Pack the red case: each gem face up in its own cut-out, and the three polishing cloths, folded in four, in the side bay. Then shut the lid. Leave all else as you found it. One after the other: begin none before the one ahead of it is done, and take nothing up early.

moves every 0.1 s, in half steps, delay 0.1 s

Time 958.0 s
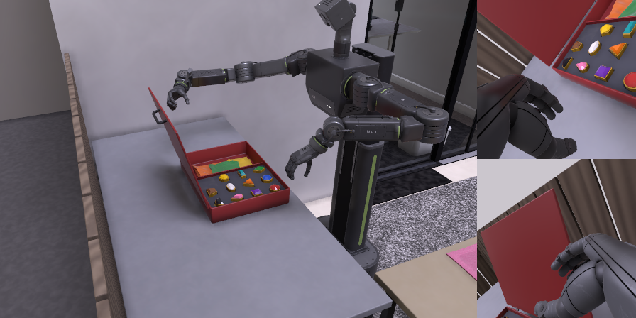C531 R437665647546531417415490449042t512512605i517567605m503567605r490567602l477569592e507660719 L549688538499600500600501500035t512484605i518437605m503437605r489436602l477435592e647641530

R429468505491542467500
R433472500491540467500
R439478495492536469500
R444482489493534473500
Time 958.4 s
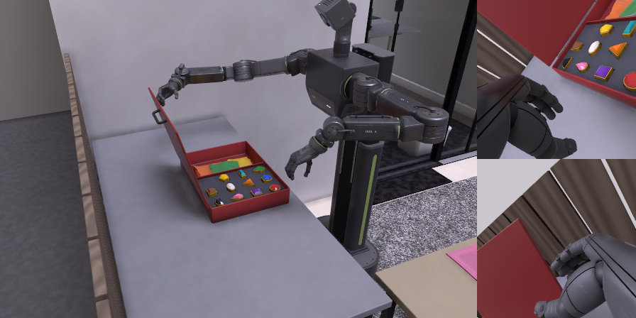C531 R424660647530518406405506470042t512512605i517567605m503567605r490567602l477569592e505656715 L549688538499600500600501500035t512484605i518437605m503437605r489436602l477435592e647641530

R451486481493528478500
R457488475496526481500
R462490468497524482500
R466492463497522482500
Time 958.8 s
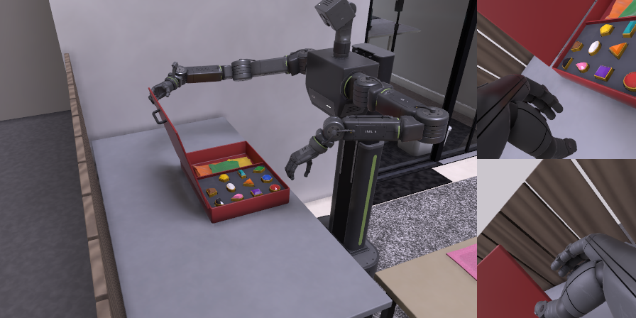C531 R417658644520513403403515482042t512512605i517567605m503567605r490567602l477569592e504654710 L549688538499600499600501500035t512484605i518437605m503437605r489436602l477435592e647641530

R471494457495522484500
R475494456495520484500
R485498466496516488500
hold
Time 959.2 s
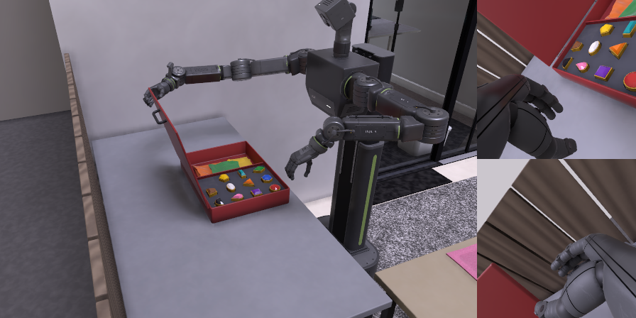C531 R412656638511509401403524492042t512512605i517567605m503567605r490567602l477569592e503651704 L549688538499600500600501500035t512484605i518437605m503437605r489436602l477435592e647641530

R497500492
hold
hold
hold
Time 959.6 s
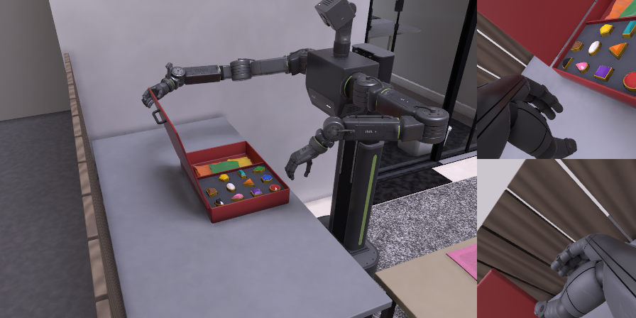C531 R411656636507508401404526495042t512512605i517567605m503567605r490567602l477569592e502651702 L549688538499600500600501500035t512484605i518437605m503437605r489436602l477435592e647641530

R510500490
R516500478
R522500469500500503500
R524500465
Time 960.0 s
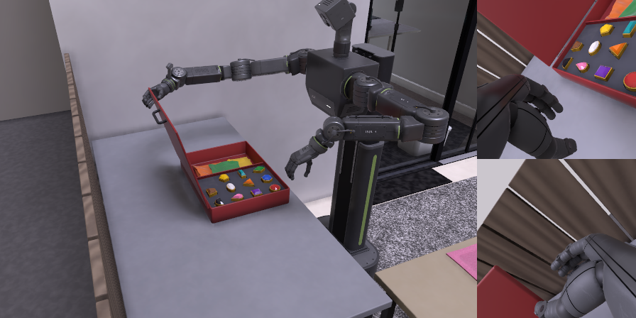C531 R412656634507509401404526495042t512512605i517567605m503567605r490567602l477569592e503651703 L549688538499600500600501500035t512484605i518437605m503437605r489436602l477435592e647641530

R524500462e501502512
R526500461500500503500e500500510
R526500461e500498507
R526498464498500504500e499500506
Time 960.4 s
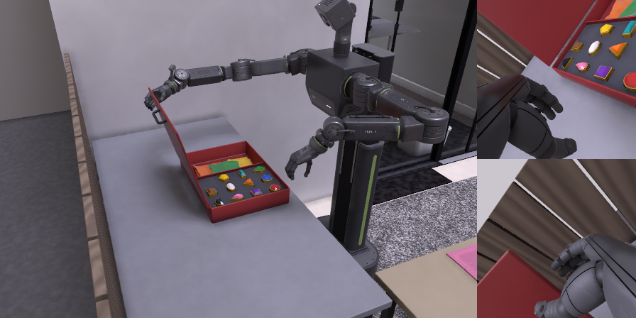C531 R415656628507508401403525495042t512512605i517567605m503567605r490567602l477569592e503652705 L549688538499600500600501500035t512484605i518437605m503437605r489436602l477435592e647641530

R518500474e498498501
R511500484498498501500
hold
hold
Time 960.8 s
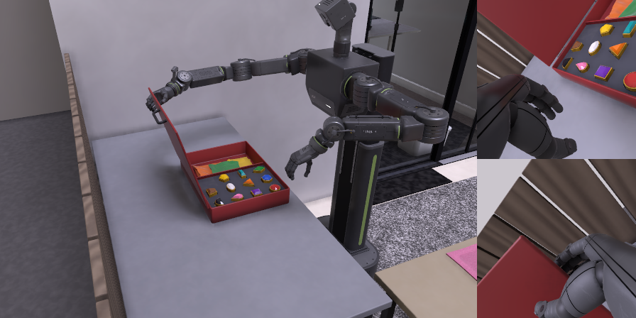C531 R418656624507508401403523495042t512512605i517567605m503567605r490567602l477569592e503652705 L549688538499600500600501500035t512484605i518437605m503437605r489436602l477435592e647641530

hold
hold
R502500503t500503500i500497500m500497500r500497500l500497500
R505500504t500509500i500491500m500491500r500491500l500491500
R508500504500500503500t500512500i500488500m500488500r500488500l500488500
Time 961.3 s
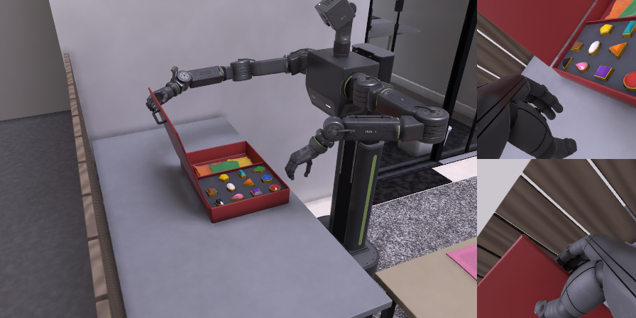C531 R418656624508508401403524494035t512515605i517563606m503563605r490563602l477565592e503652705 L549688538499600500600501500035t512484605i518437605m503437605r489436602l477435592e647641530

R512498506498500504500t500512500i500489500m500489500r500489500l500489500
R516498508498498507500t500504499i500497499m500499499r500494500l500494500
R522496509497496510500t501506498i500496499m500498499l500499500
R529494513497494512500t501505498i500496499m500498499l500499500
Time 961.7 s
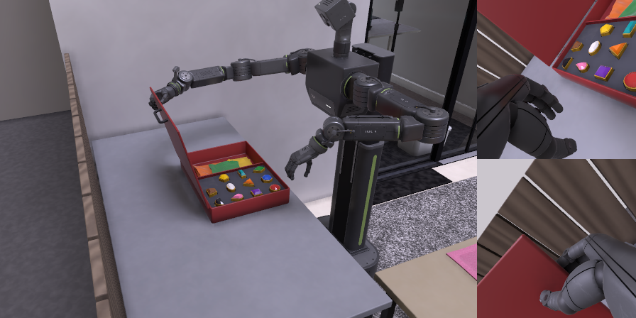C531 R420655625508507401402521494016t513526604i517554605m503555605r490553603l477556592e503653708 L549688538499600500600501500035t512484605i518437605m503437605r489436602l477435592e647641530

R536494516495494516500m500497500
R546492518494492519500t500502500r500495500
R551494522491492522500
R558494525491490524500i500499500l500499500
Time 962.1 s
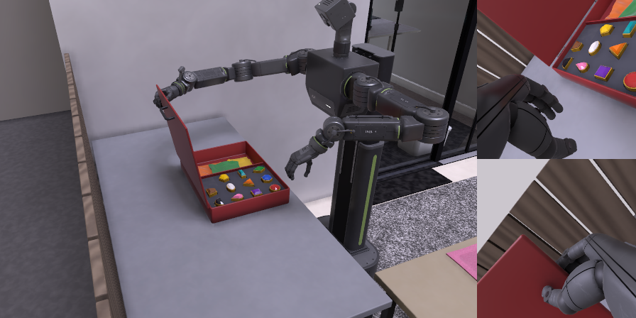C531 R425654626510506401401513491009t513530603i517551605m503552605r489551603l477555592e505656713 L549688538499600500600501500035t512484605i518437605m503437605r489436602l477435592e647641530

R562496527490488527500t500501500i500499500m500499500r500501499
R566498526493488530500
R570500528493488530500t500501500i500499500
R571504529493488530500t500501500m500499500r500499500l500499500
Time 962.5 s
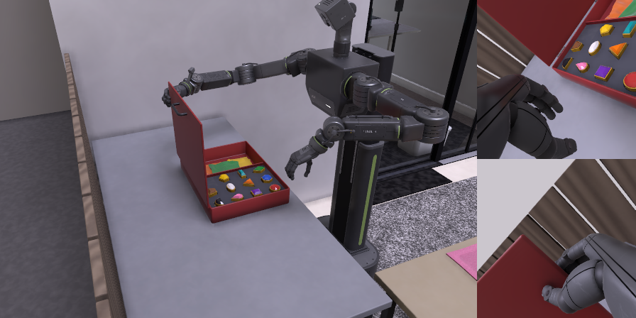C531 R435654630515503401401497484008t513530603i517550605m503551605r489551602l477554592e510664723 L549688538499600500600501500035t512484605i518437605m503437605r489436602l477435592e647641530

R571506529491488532500t499496502i500502501m500500501r500501500l501500500
R571510529492488533500l501500500
R571514529492488533500l500501500e542560526
R571518529495488534500t500499500l499500500
